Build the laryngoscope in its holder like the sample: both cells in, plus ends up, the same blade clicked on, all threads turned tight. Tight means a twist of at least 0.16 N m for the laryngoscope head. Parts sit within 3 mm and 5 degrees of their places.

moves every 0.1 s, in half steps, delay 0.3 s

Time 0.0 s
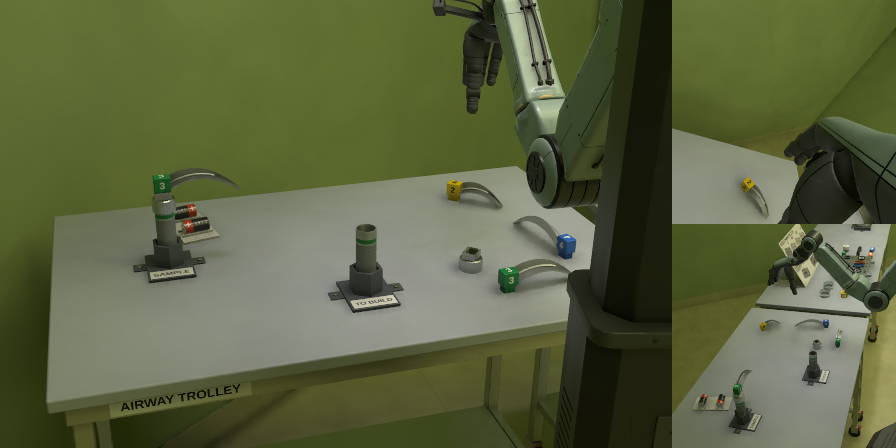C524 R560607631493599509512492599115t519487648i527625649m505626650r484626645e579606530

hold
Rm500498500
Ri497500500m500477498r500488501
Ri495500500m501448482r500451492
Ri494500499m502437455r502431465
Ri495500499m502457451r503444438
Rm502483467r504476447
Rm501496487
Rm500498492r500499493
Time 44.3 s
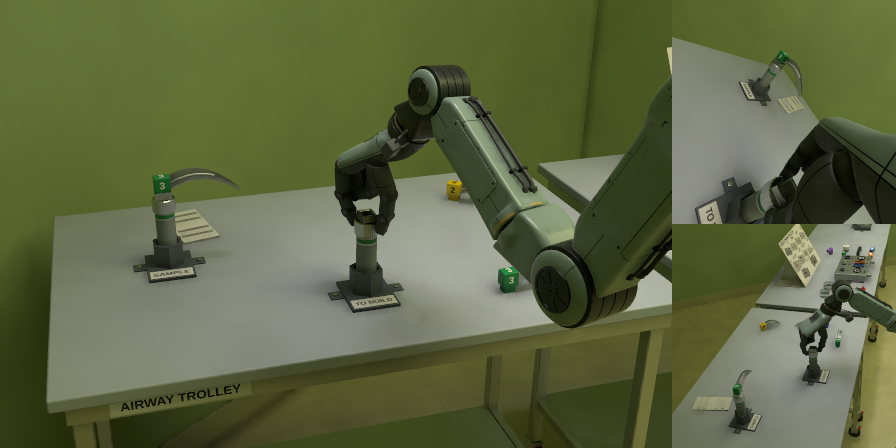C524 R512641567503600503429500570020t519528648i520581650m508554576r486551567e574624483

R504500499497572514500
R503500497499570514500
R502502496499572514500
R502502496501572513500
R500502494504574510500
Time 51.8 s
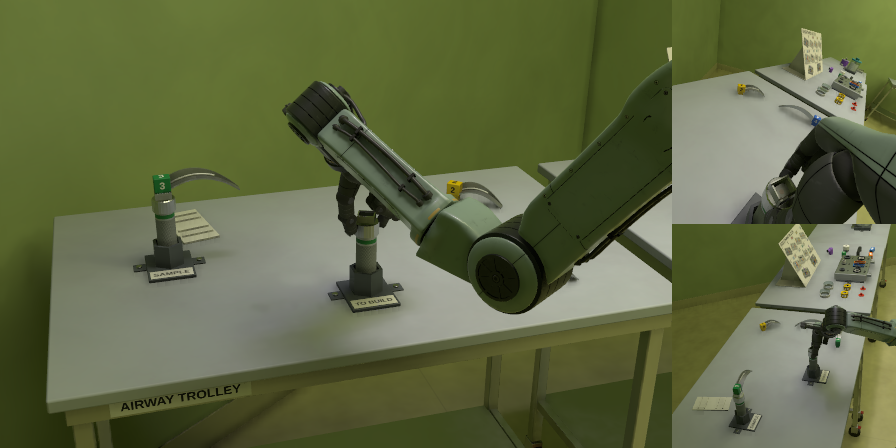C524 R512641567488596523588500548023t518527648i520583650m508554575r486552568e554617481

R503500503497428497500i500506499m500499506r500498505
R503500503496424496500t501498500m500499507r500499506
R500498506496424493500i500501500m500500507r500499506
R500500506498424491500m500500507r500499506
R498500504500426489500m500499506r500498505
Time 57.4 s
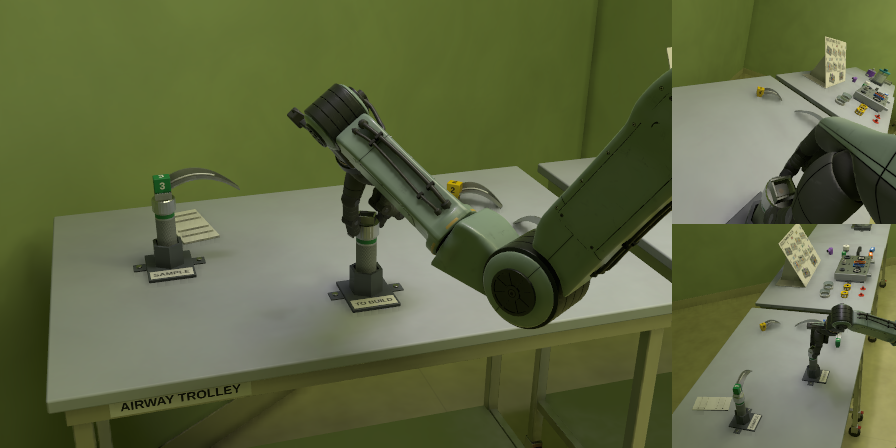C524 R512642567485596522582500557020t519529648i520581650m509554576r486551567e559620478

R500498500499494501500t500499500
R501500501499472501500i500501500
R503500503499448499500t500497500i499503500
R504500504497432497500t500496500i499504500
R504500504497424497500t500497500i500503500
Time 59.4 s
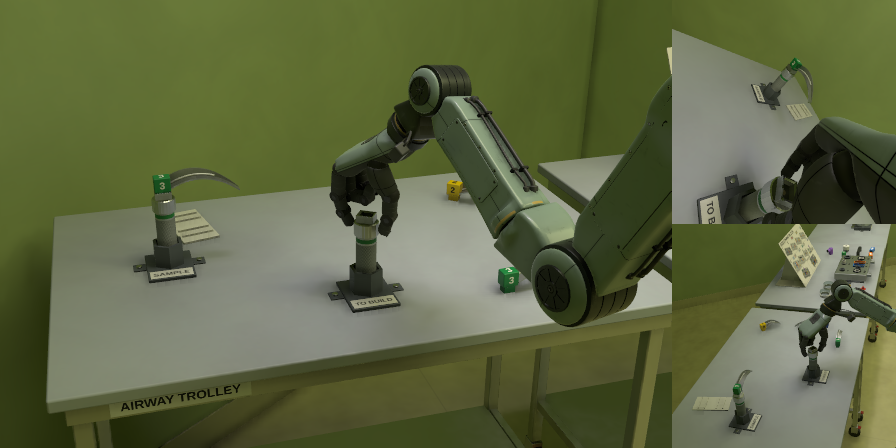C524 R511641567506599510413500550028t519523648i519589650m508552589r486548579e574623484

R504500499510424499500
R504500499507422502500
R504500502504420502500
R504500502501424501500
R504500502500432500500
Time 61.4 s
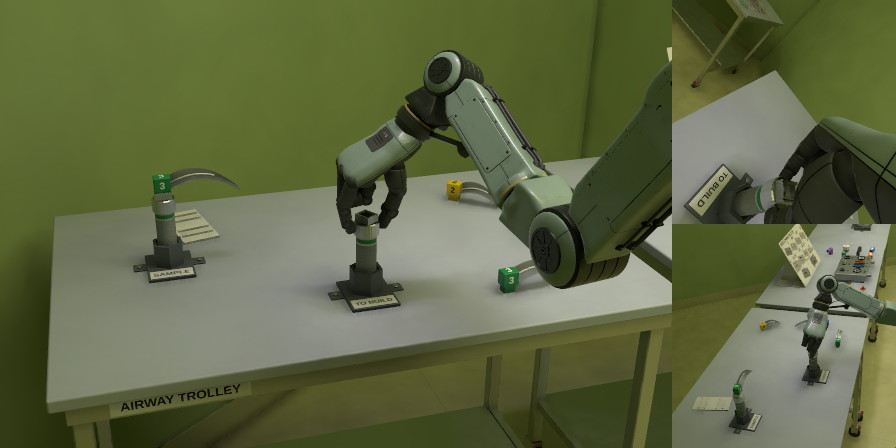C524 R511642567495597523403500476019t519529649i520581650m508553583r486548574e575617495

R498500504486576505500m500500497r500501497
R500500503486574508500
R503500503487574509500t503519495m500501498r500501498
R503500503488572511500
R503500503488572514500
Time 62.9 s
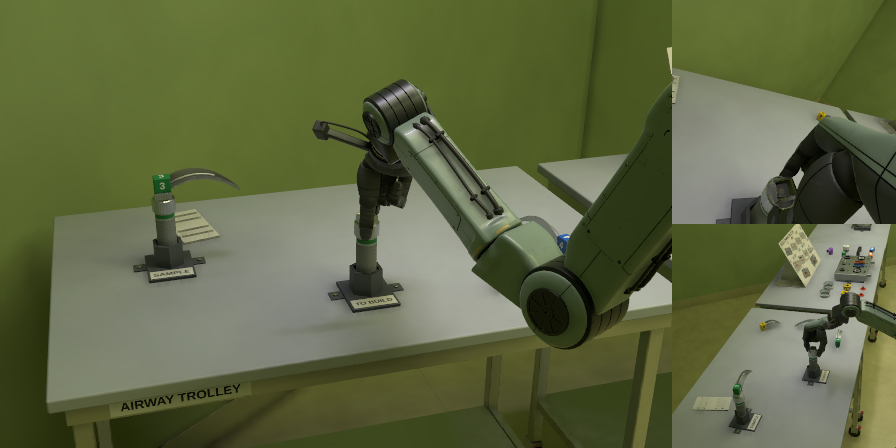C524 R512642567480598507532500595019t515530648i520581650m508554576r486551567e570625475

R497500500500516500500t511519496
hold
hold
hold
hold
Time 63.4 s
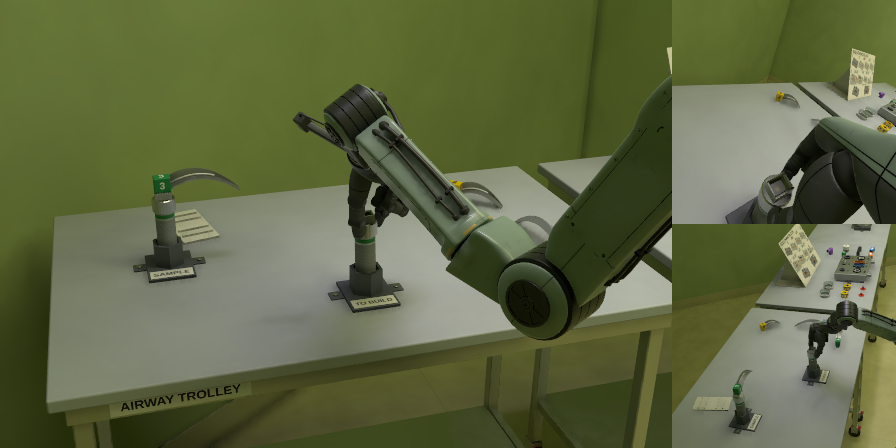C524 R513642566481597517565500576018t516531648i520581650m508554576r486552567e563623476

Rt507515497i502485496
Rt503506499i501494499
Rt500499500i500501500
hold
Rt501499500
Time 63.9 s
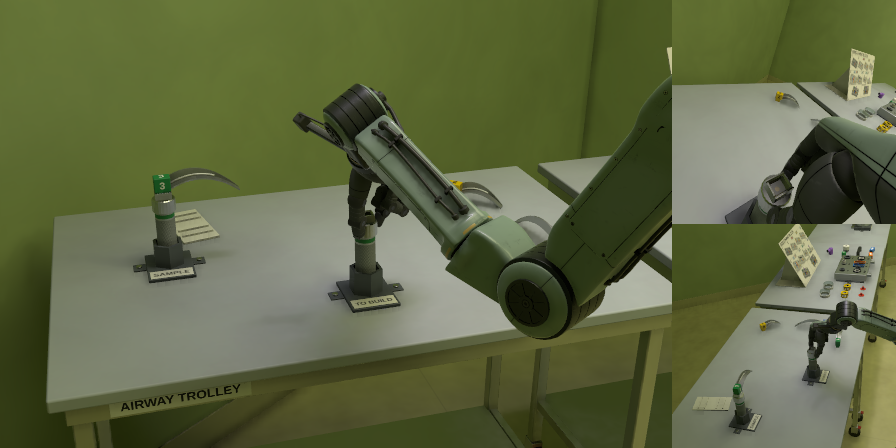C524 R513641567481597517565500576019t516530648i520582650m508554576r486552567e563622476

Ri500500499
Rt501498500i500502500
Rt501494500i499506500m500499503r500499503
Rt502493500i499507500m500500507r500499506
Rt502496500i500504500m500500507r500499506
Rt502499500m500500507r500499506
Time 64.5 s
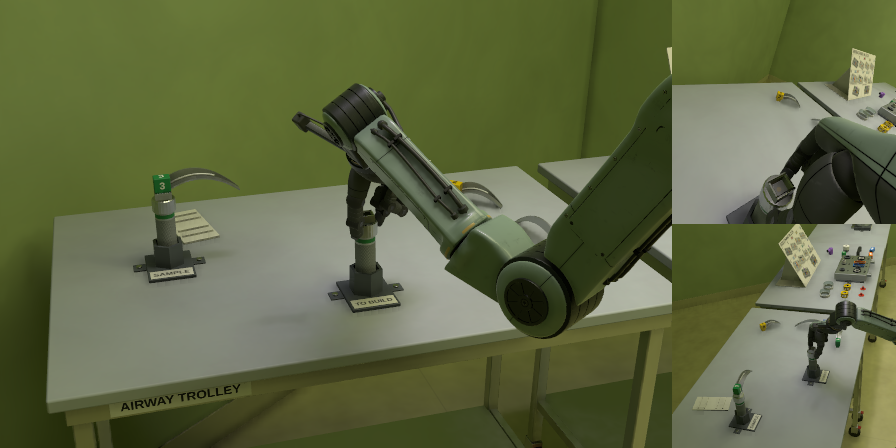C524 R512642567481597516565500576025t517526648i520586650m508553577r486552568e562622477

R500498500m500499506r500498505
R500484500m500499505r500498505
R500466500m500500503
R511444500499492499500
R525428501499482496500i500499500
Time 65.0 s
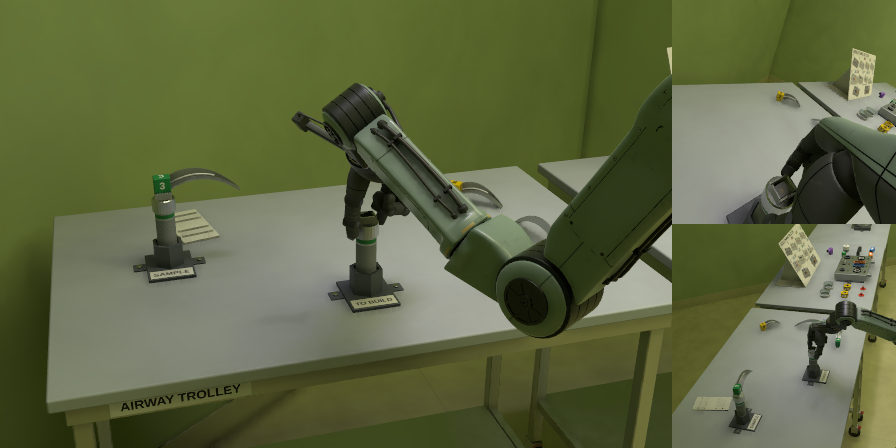C524 R512641567481597516565500576030t519522648i520590650m508552587r486549577e562622477

R557438502499470493500t500504500i500496500
R590462506499460490500i500495500
R610492507498456489500t500504500i500495500
R614514506498456489500t500503500i500495500
R612530506498456489500t500503500
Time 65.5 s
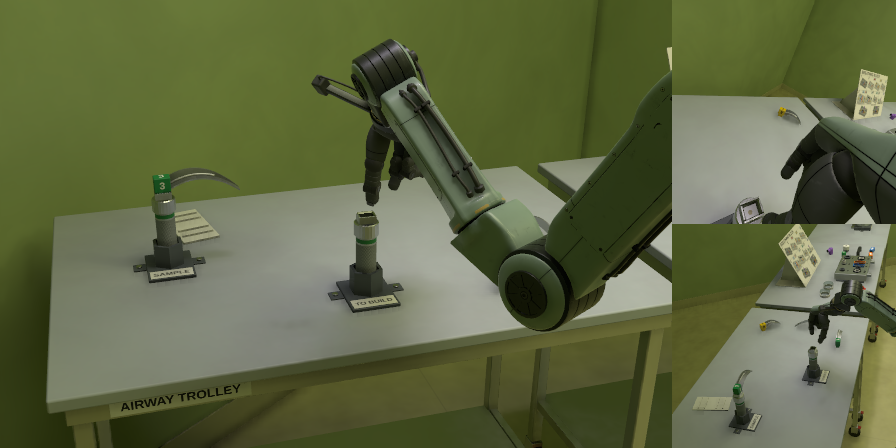C524 R521626567483598512551498586027t519524648i520588650m508552589r486548579e564622479

R606540505498456489500t500503500
R600552505499456487500i500496499
R595562505499456487500t500499500i500499500
R579568503498458489500t500501500
R559568502499460490500t501506499i501494499m500500499r500500499
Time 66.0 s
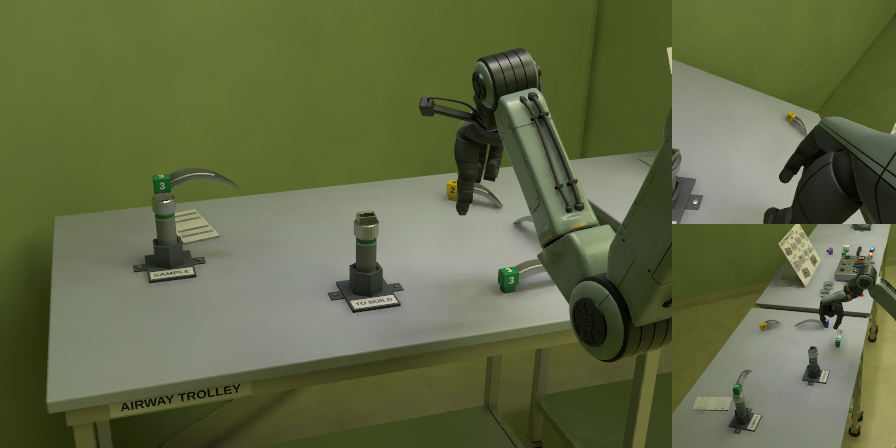C524 R555634568491600503506497600019t519529648i520582650m508552589r486548579e587630471

R537560501500466492500t500501500i500501500m499500500r501500500
R517548501499474493500i500502500m500500501r500500501
R506528500500484494500r500500501
hold
hold
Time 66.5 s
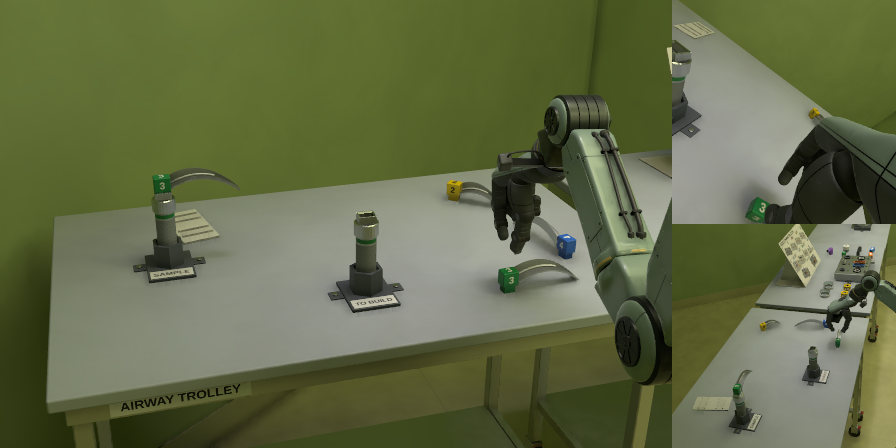C524 R569651568499600500470500596017t520531648i521581650m508552589r487548579e595633465

R500500500
hold
R500506500
R500518500
R500532500
R500542500
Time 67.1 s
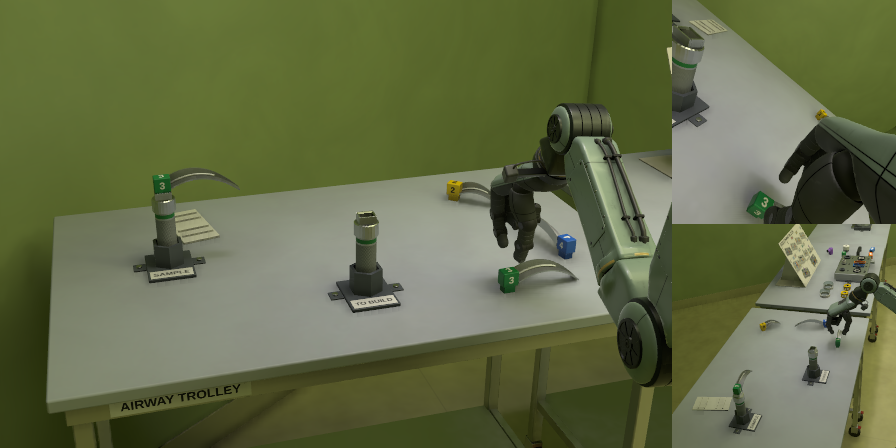C524 R570653568500600500468500595018t520530648i520582650m508552590r487548580e595633464

R500544500500498500500
R500536500
R500526500t500502500i500499500
R500514500t500505500i500496500
hold
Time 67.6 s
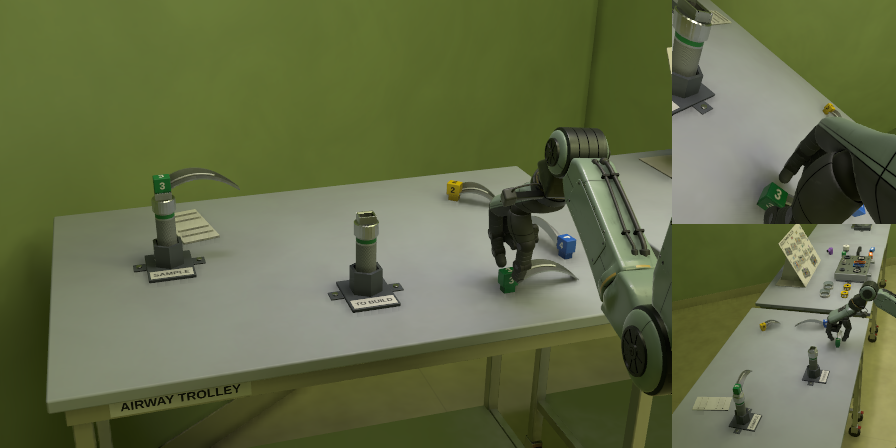C524 R570662568500600500467500595018t520530648i520582650m508552590r487548580e596633461

Rt500504500i500496500
Rt500503500i500496500
Rt500503500i500496500
Rt500503500i501496500
Rt500503500i501496500
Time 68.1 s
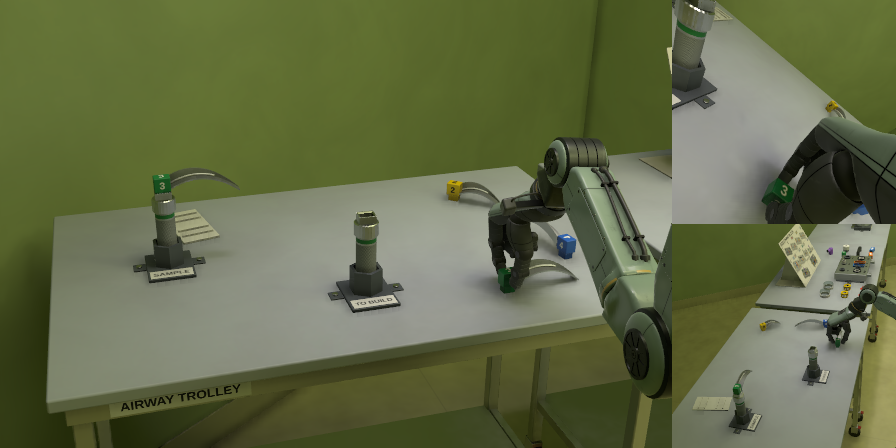C524 R570665568500600500467500595011t520535648i521577650m508552590r487548580e596634460

Rt500504499i501495499m500500499r500500499
R499494499t501513496i502487496m500500496r500500497
R496476498t502522493i503479492r500500496
R489456500t502522492i503478491m500500496r500500496
R473436500500502500500t503523492i504477491m500500496r500500497
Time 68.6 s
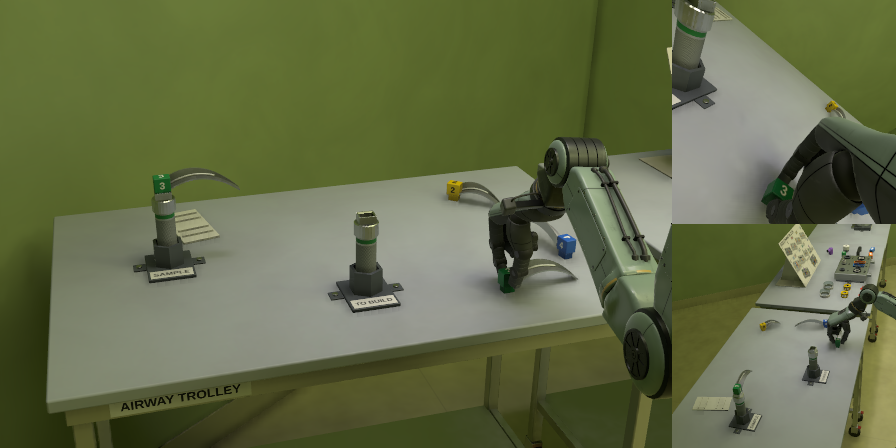C524 R570665568500600500467500595006t520538648i522573650m508553588r487548579e596634460

R456422500i504478492m500500496r500500497
R436416499500504500500m500500496r500500497
R424418497499506501500m500500496r500501497
R415422497m500500496r500501497
R410426497499504499500
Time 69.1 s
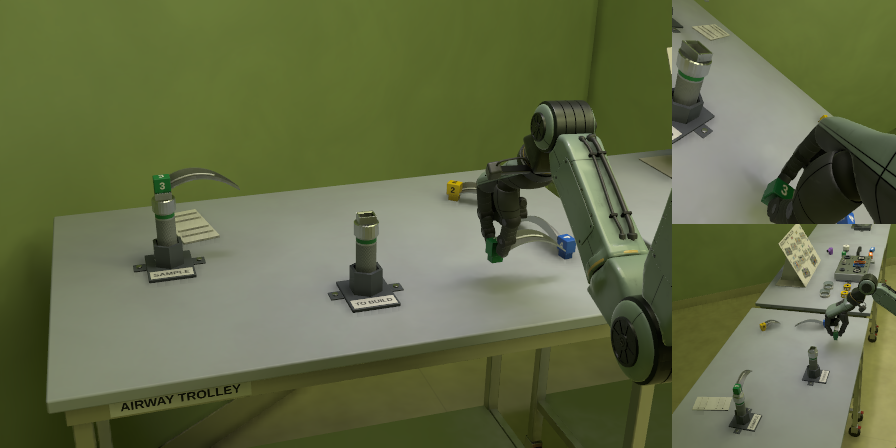C524 R562649568500600501469500595005t520539648i522573650m508553582r487548573e594633465

R405434498499506499500m500501497r500501497
R400442498500504500500
R397450497499504501500
R398464496499504501500r500502499
R407486496501504501500
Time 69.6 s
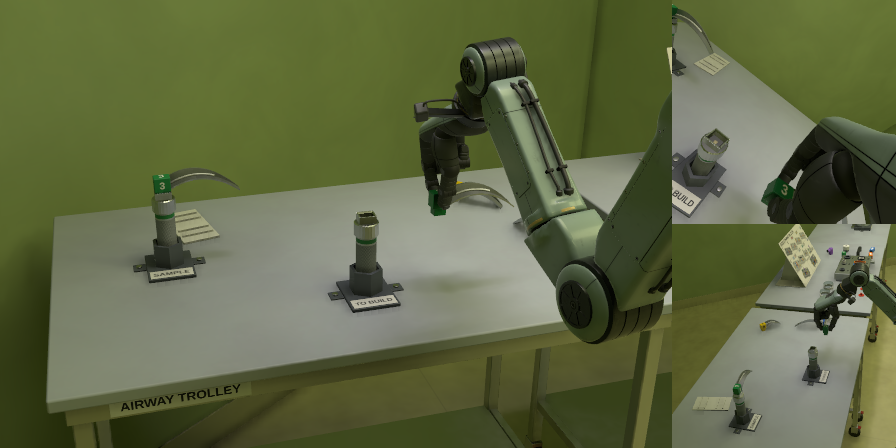C524 R537629568501600500474500597005t520539648i522573650m508554577r487550569e581627479

R427508497501504501500
R458526498
R480530499501502501500
R497520500
hold
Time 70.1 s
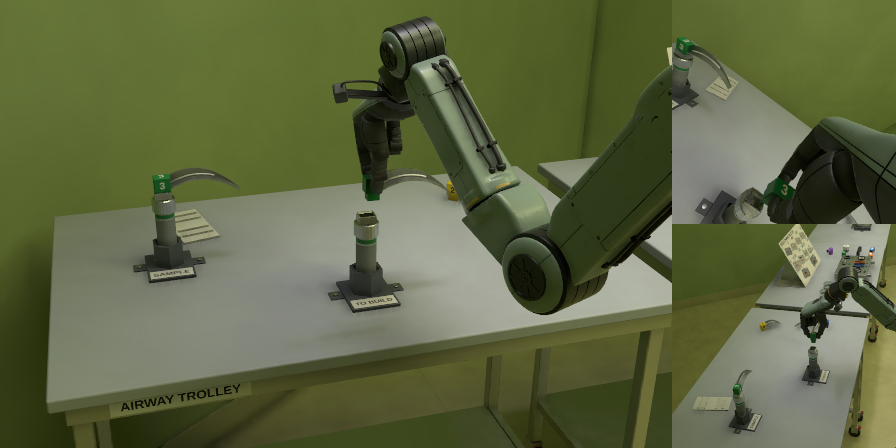C524 R513624567500600500478500597005t520539648i522573650m508554576r487552567e566620485

hold
hold
R499506499503506497500
R499512499507510493500
R499514499
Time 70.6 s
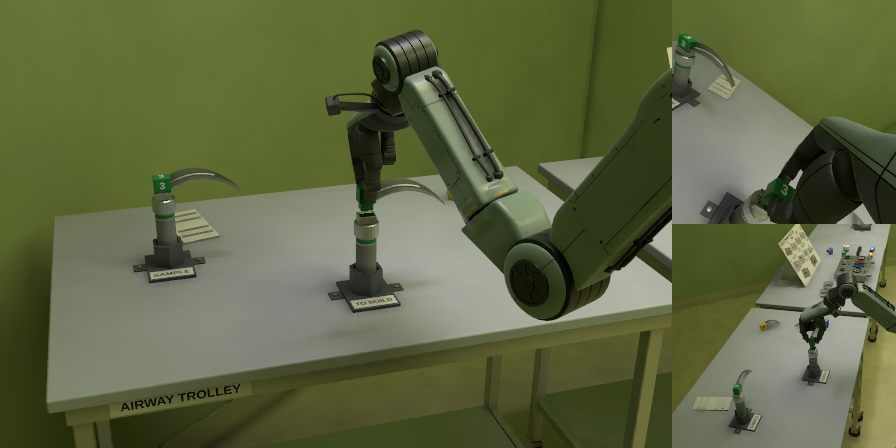C524 R512628567500600500479500598005t520539648i522573650m508554576r487552567e566621484

R501516499501502499500t504522493
R501516499
R500514500
R499508501
hold
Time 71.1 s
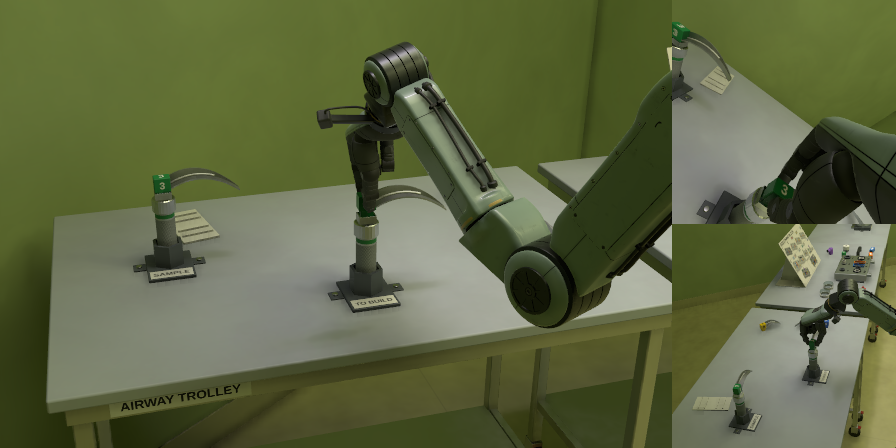C524 R512631567503600503483497599005t520539648i522573650m508554576r487552567e566622481

hold
R500508500t504527490i504473489
R500516500t506539482i507461480
R501520499t507541481i508460479
R500526500i508459479
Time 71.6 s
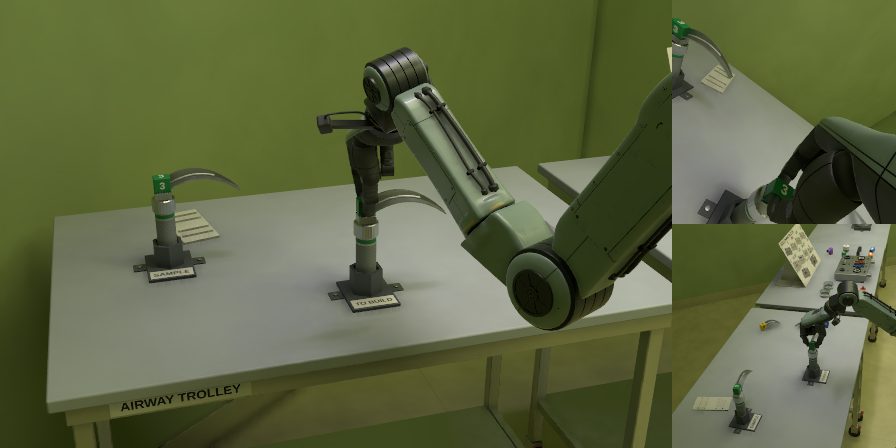C524 R512633567503600503483497599005t520539648i522573650m508554576r487552567e566622481

R500532500
R500536500t505541480i508459478
R500538500
R500536500497500497500
hold
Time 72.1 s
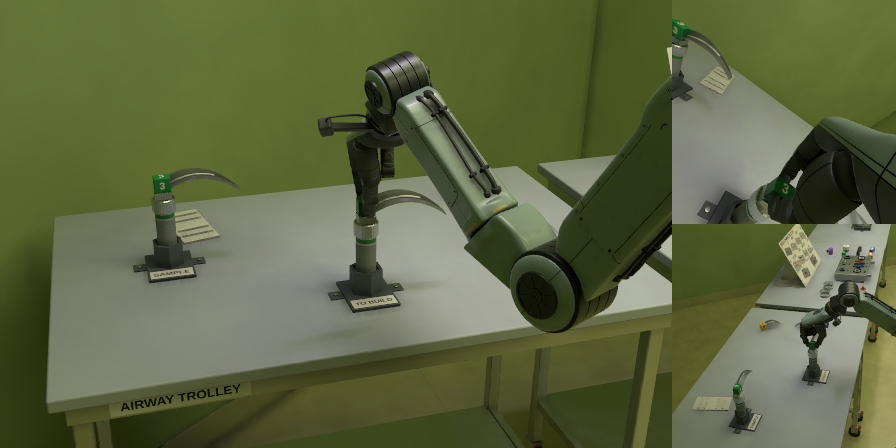C524 R512633567502600505483496598004t520541648i521573650m508554576r487552567e567623480

hold
R501524501
R500514500
R499506501
R500498500499500499500
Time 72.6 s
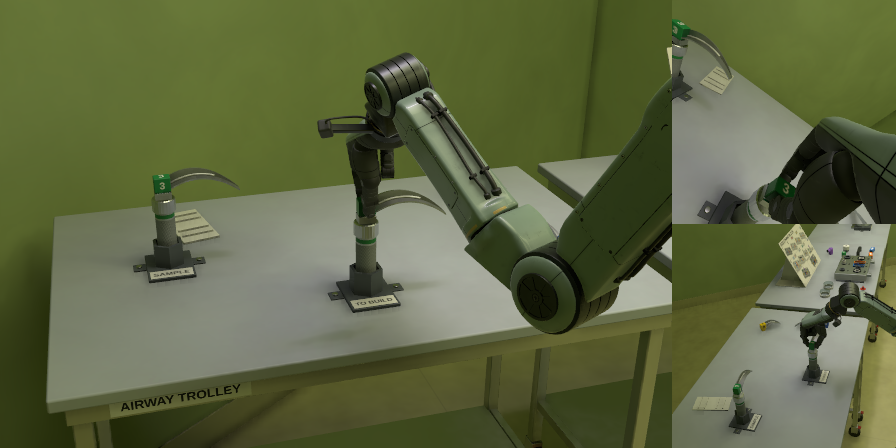C524 R512633567502600505483495599003t519541647i521573650m508554576r487552567e567623480

R501494499500506500500
R500490500500510500500
R500490500
R500492500500502500500
hold
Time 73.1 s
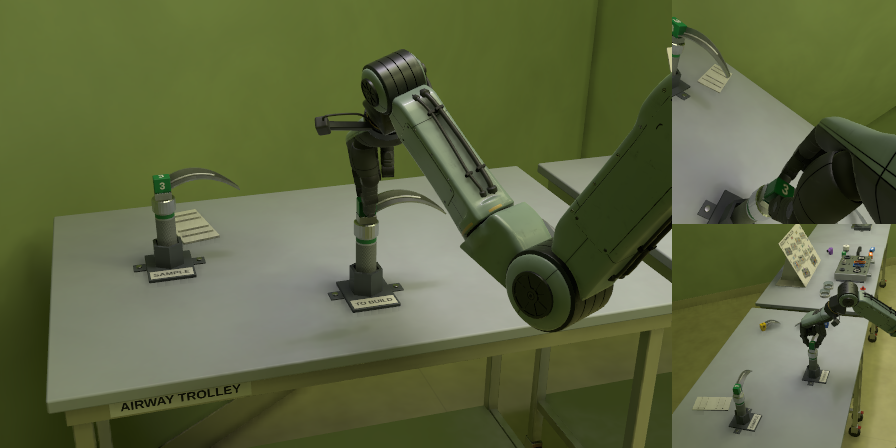C524 R512633567503600504486497599004t519540648i521573650m508554576r487552567e566622480

hold
hold
R500502500
R500508500t505532487i506468486
R501506499500502500500t502511497i502488497
R501498499500506500500t500499500i501500500
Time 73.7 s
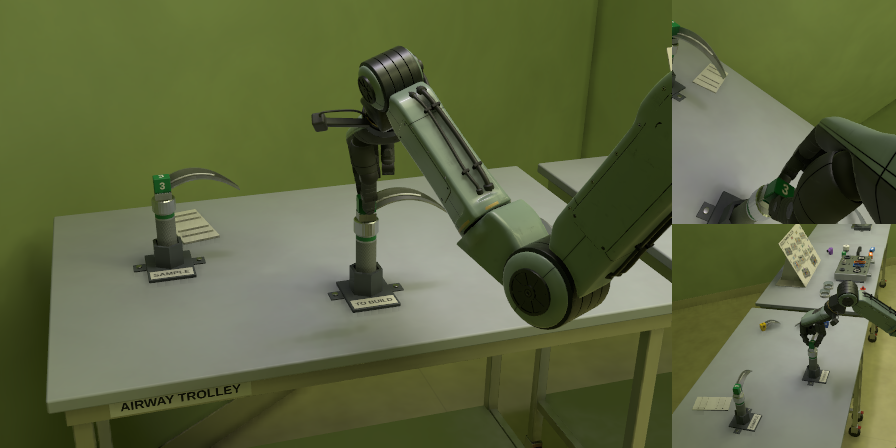C524 R512632567503600504488497599004t519540648i521573650m508554576r487552567e565622481

Ri500501500
Rt500500499
R500496500i500500499
R500494500t501498499i500502499
R500482500t501493500i499507499m500499503r500498503
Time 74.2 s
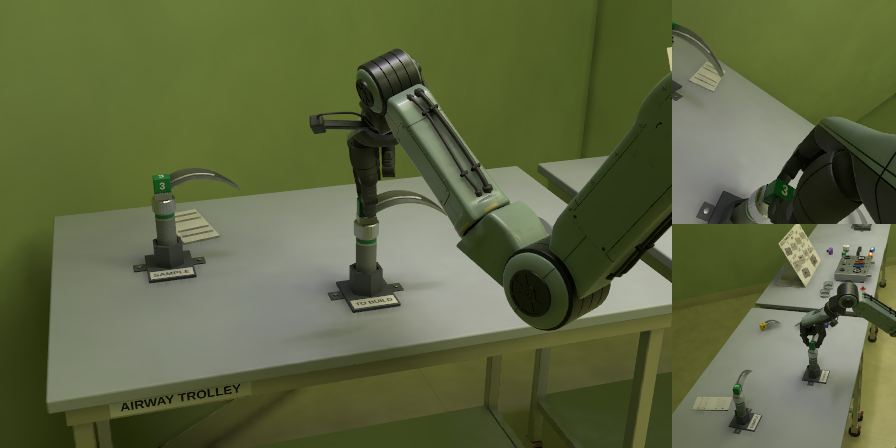C524 R512633567503600504491497600008t518538648i521575650m508554576r487552567e565622480

R501464499t501489501i498510500m500500505r500497507
R502440496504500504500t501489501i499511500m500500507r500497508
R505420490511500509500t500491501i499510501m500500507r500499507
R521412473518498513500i500505500m500500507r500500505
R536416453521498516500m500499505
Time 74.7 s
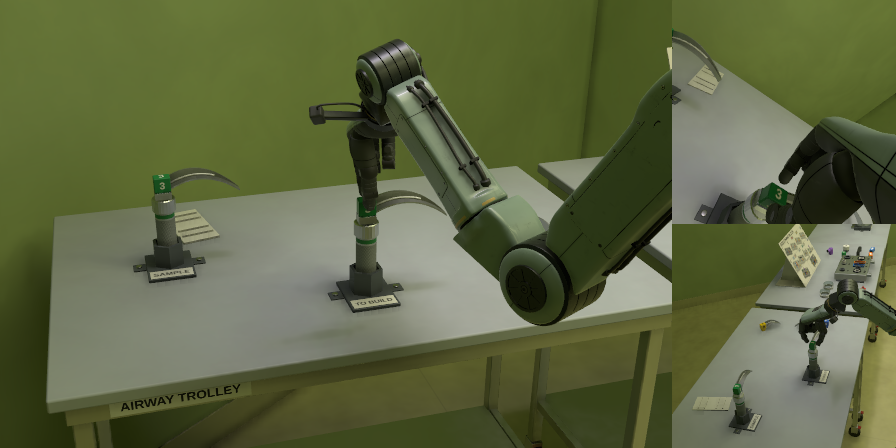C524 R512628567503600504491496600018t519531648i520582649m508553579r487550571e564621482

R542430445520498519500m500499503r500500502
R540446446519498518500
R530462459515500513500
R519472474511500509500
R509486486
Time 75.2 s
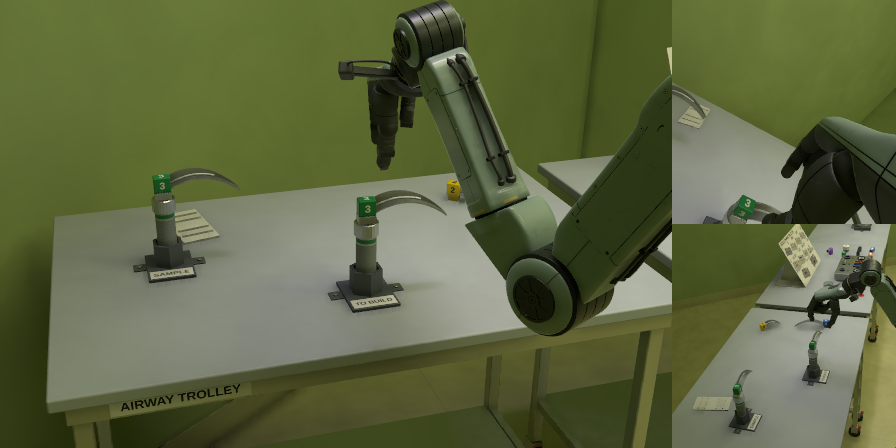C524 R519604557487597522492476597030t519522649i520591650m508552589r487549579e569625475

R503498497501500501500
hold
R500500500
R497500503499500499500t501502500i500499500
R485502522493498495500t501505500i500496500
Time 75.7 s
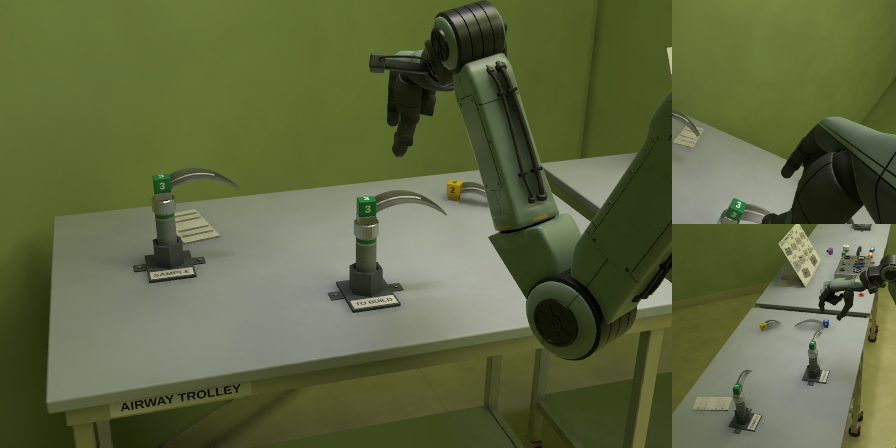C524 R522599553482594530493469595030t519522649i520591650m508552589r487549579e571627472

R470510544486496491500t500505500
R457534559482494487500t500505500i500496500
R452562566477492484500t500504500i500497501
R466584548477492484500i500497501
R482596525478494485500i500498500
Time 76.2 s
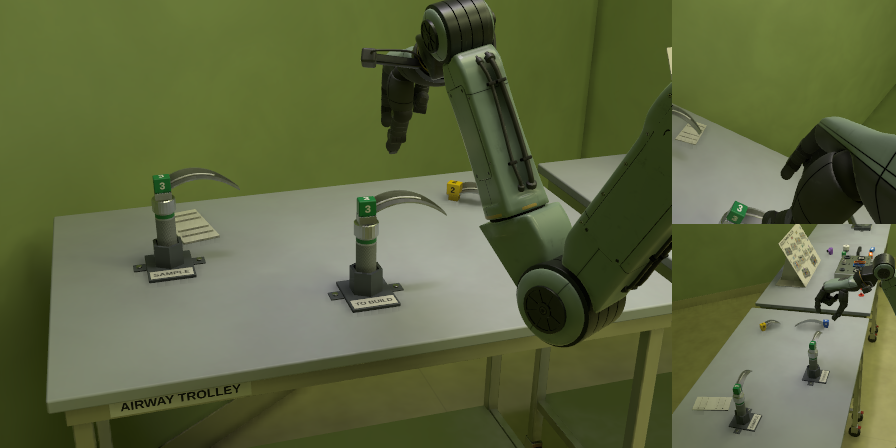C524 R518601559486596522490476597024t520526649i520587650m508552589r487549579e566622480

R493598510483494488500t500511498i501490498m500500498r500500498
R498588504489496491500t499500500i500498500m499500501r500499500
R501564501t500498500r500500501
R500536500t500498501i500501501r500500501
R500518497t500504500i500495500
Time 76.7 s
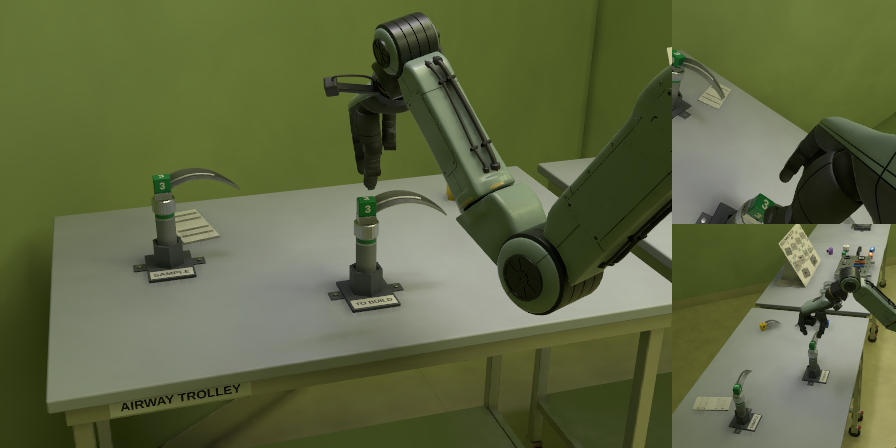C524 R512623567498600502482497598016t520532648i520582650m508552588r487549579e565620484

R500508497i500494500
R500502500t500505500i501493500
Rt500504500i501494500
Rt500503500i501494500
R500500500500498500500t500503499i500495498
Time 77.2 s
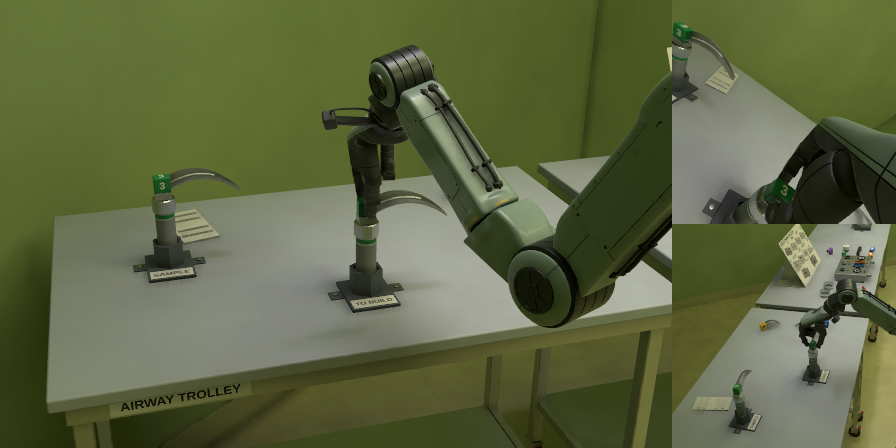C524 R512633567500600500482500598011t519535649i520578650m507552590r487548580e567622481

R500500500500496500500t501512496i502487495m501500497r500500497
R500500500500494500500t502521493i503479492m501500496r500500496
R500498500500492500500t502524492i504477491
R500498500500494500500m500500496r500500497
Rm500500496r500500497
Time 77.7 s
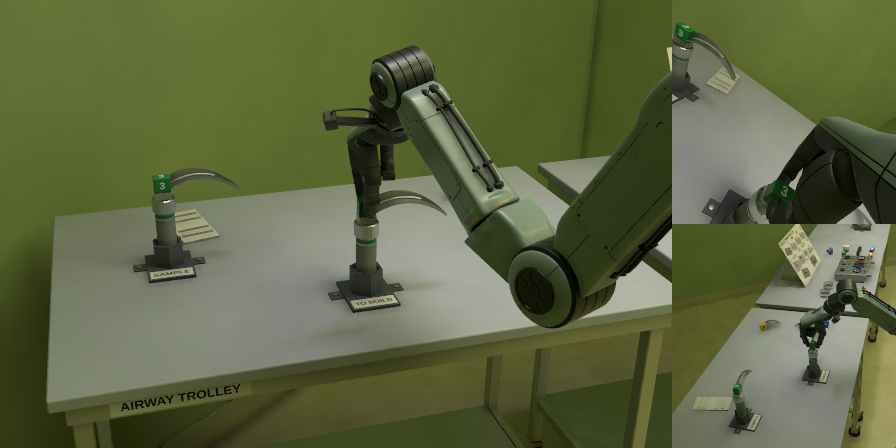C524 R512633567500600500480500598006t520537648i521572650m508552589r487549579e567622481

R500498500500498500500m500500496r500500497
Rm500500496r500501497
hold
Rm500500496r500501497
hold
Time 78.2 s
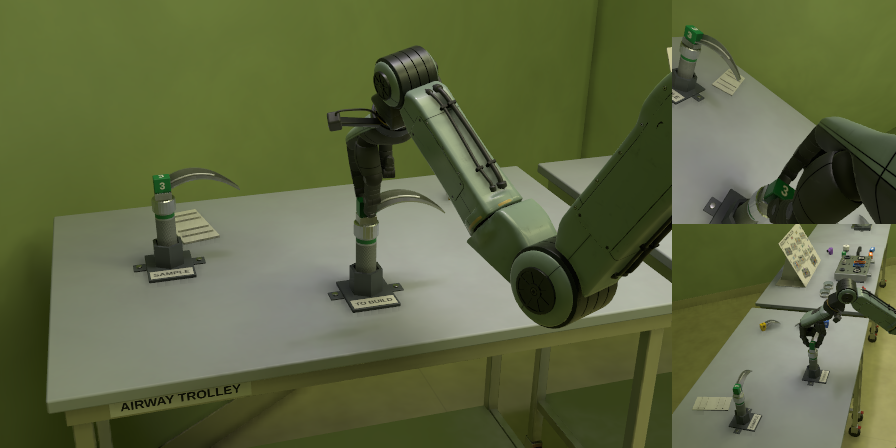C524 R512633567500600500476500597005t519538648i521572650m508552582r487549573e568622482

Rm500501497r500501497
hold
R500496497
hold
R500498500
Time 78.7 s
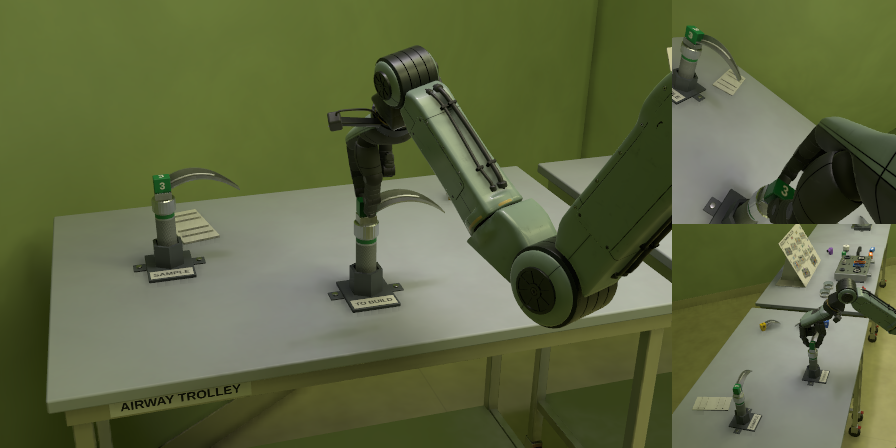C524 R512633567500600500476500597005t519538648i521572650m509553577r487550569e568622482

hold
Rt502512497i502489497
R500496500t501500500i500499500
Rt500499500i500501500
hold
Rt500500499
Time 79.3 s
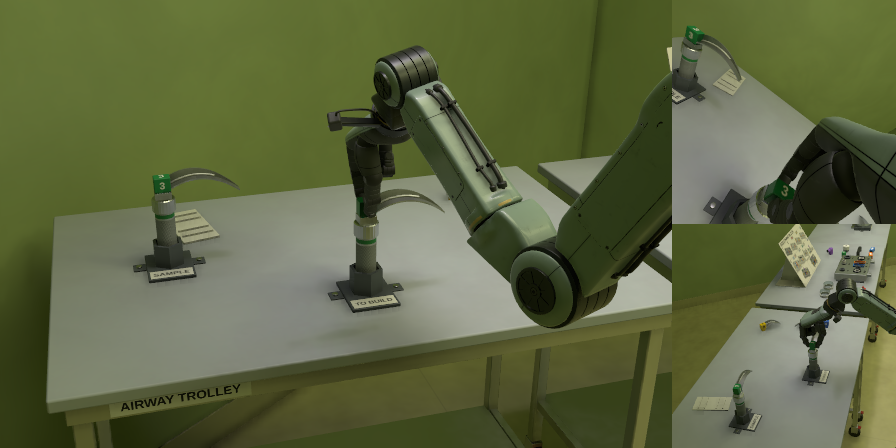C524 R512633567500600500476500597006t519538648i521572650m509553576r487551568e568622482

Rt500499500i500501500
Rt500496500i499505500m500500501r500500501
Rt500491500i498511499m500498504r500498506
Rt500489500i498512499m500499508r500497507
Rt500489500i499511500m500500506r500498507
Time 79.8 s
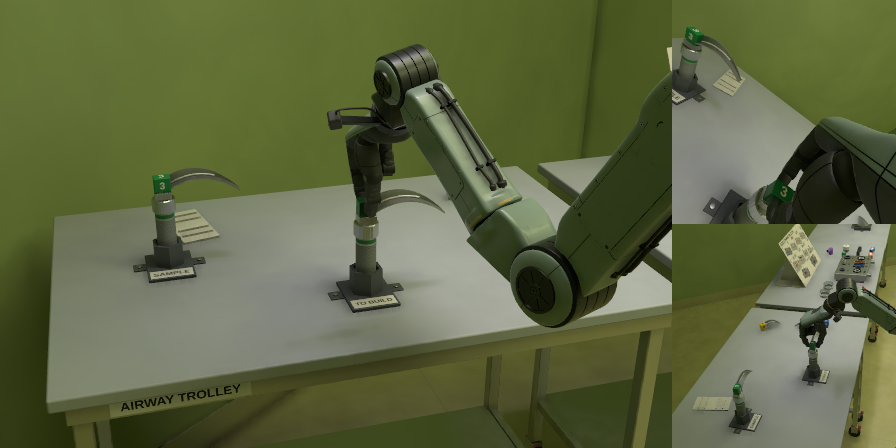C524 R512633567500600500476500597010t519535648i521575650m509553576r487551568e568622482

Rt501494500m499500508r500500506
Rt500498500m499500506
hold
Rr500500501
hold
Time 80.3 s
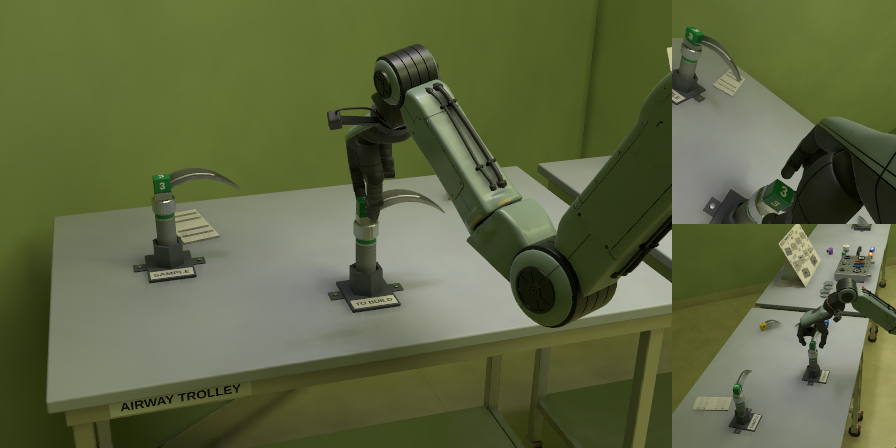C524 R512633567500600500476500597030t519522648i519590650m508552587r487548578e568622482

R501498499
hold
R500498500
R500488500
R500472500
R500450500503500503500
R503428497508500506500
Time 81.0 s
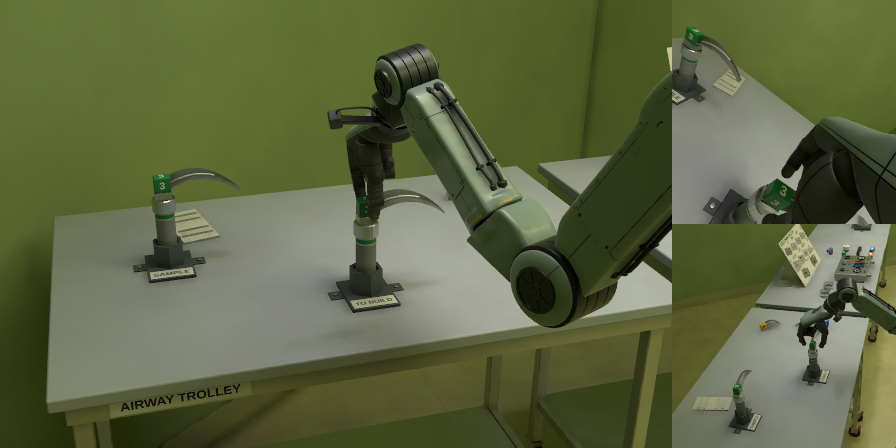C524 R512632567500600500476500597030t519522648i519591650m508552589r487548579e568622482

R513414482515500510500
R528412460519500515500
R537424446523500516500
R542440442523500516500
R536454450519500515500
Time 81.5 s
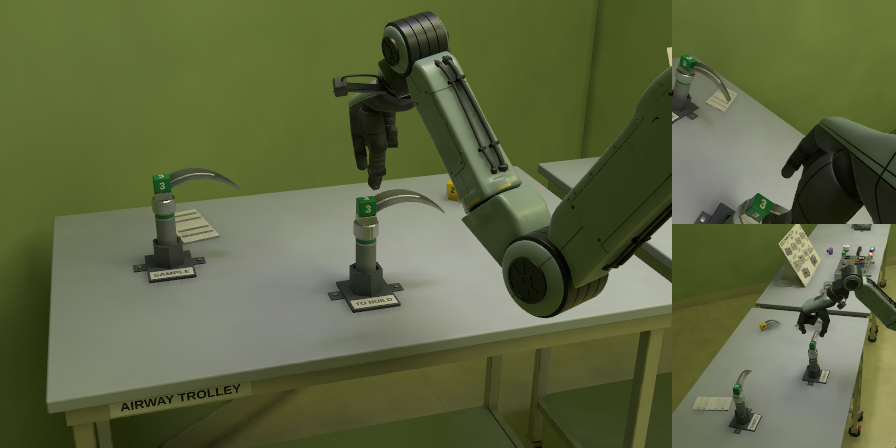C524 R513617566495600507476492597030t519522648i519591650m508552589r487548579e566621484

R525466466515500510500
R513478482508500506500
R505492493
hold
hold
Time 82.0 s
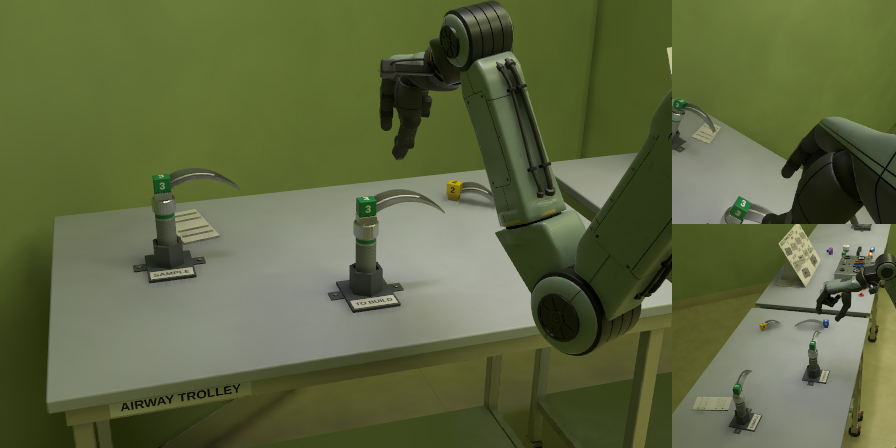C524 R521600553481594527479469593030t519522648i519591650m508552589r487548579e573627473

hold
hold
hold
R500502500
hold
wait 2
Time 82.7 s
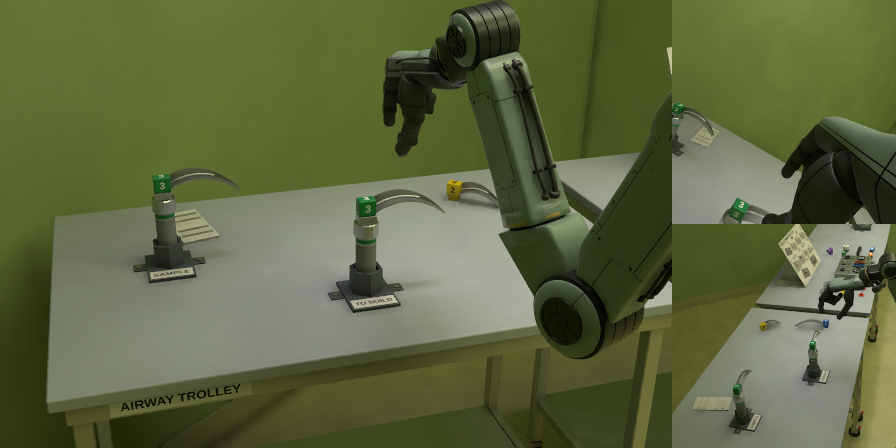C524 R522599553481594528479468592030t519522648i519591650m508552589r487548579e573627473

hold
hold
hold
hold
hold
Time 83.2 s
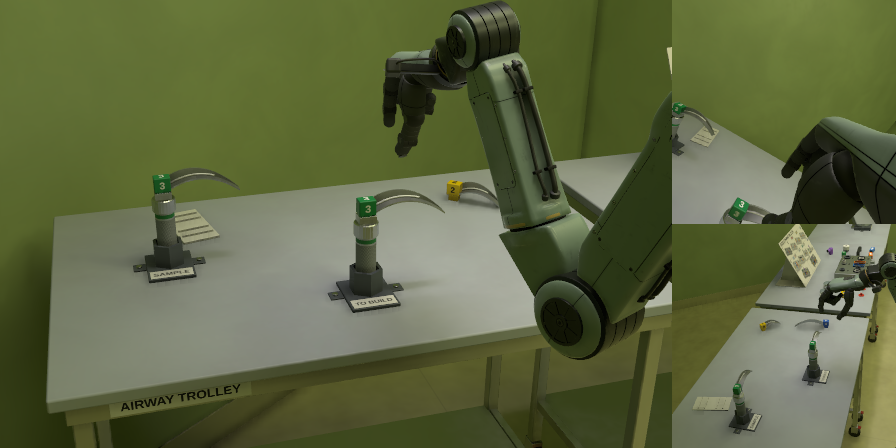C524 R522599553481594528479468592030t519522648i519591650m508552589r487548579e573627473

hold
hold
hold
hold
hold
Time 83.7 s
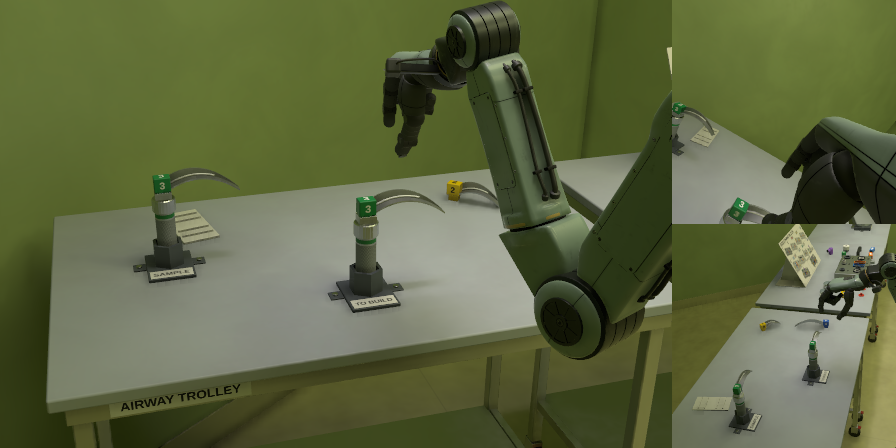C524 R522599553481594528479468592030t519522648i519591650m508552589r487548579e573627473

done
